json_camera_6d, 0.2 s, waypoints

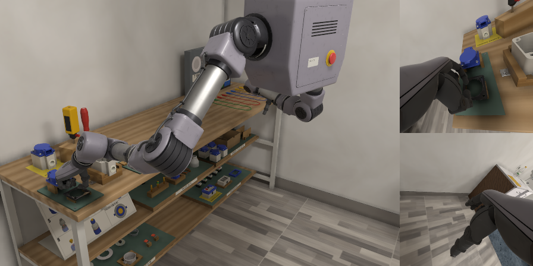R 379 -106 1760, -2 90 43, 98 -7 18, 96, tips 15 -12 123, 26 105 124, 5 106 125, -16 106 122, -40 102 103. L -409 184 1177, 3 85 52, 97 10 -23, 4, tips 16 -32 108, 22 -60 109, 5 -43 74, -11 -40 66, -27 -38 59. Base. Camera 1455, 1 -92 -39
{"right": {"position": [0.379, -0.106, 1.760], "rotation": [-0.188, -0.426, 0.885, 0.982, -0.068, 0.177], "gripper": 0.096, "thumb": [0.015, -0.012, 0.123], "index": [0.026, 0.105, 0.124], "middle": [0.005, 0.106, 0.125], "ring": [-0.016, 0.106, 0.122], "little": [-0.040, 0.102, 0.103]}, "left": {"position": [-0.409, 0.184, 1.177], "rotation": [0.248, -0.513, 0.822, 0.968, 0.101, -0.229], "gripper": 0.004, "thumb": [0.016, -0.032, 0.108], "index": [0.022, -0.060, 0.109], "middle": [0.005, -0.043, 0.074], "ring": [-0.011, -0.040, 0.066], "little": [-0.027, -0.038, 0.059]}, "base": [0.000, 0.000, 0.000]}

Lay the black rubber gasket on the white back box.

{"right": {"position": [0.379, -0.106, 1.760], "rotation": [-0.189, -0.427, 0.885, 0.982, -0.069, 0.176], "gripper": 0.096, "thumb": [0.015, -0.012, 0.123], "index": [0.026, 0.105, 0.124], "middle": [0.005, 0.106, 0.125], "ring": [-0.016, 0.106, 0.122], "little": [-0.040, 0.102, 0.103]}, "left": {"position": [-0.399, 0.197, 1.173], "rotation": [0.255, -0.641, 0.724, 0.960, 0.078, -0.269], "gripper": 0.004, "thumb": [0.016, -0.032, 0.108], "index": [0.022, -0.060, 0.109], "middle": [0.005, -0.043, 0.073], "ring": [-0.011, -0.040, 0.065], "little": [-0.027, -0.038, 0.059]}, "base": [0.000, 0.000, 0.000]}
